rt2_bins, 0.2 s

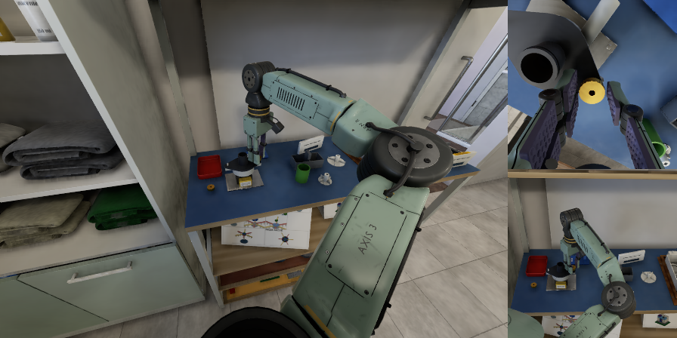R 746 2 107, 0 0 -100, 78 -63 0, 31. Camera 242 2 451, 78 2 -63, 3 -100 0

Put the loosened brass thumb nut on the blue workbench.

0 128 128 128 128 128 40 189
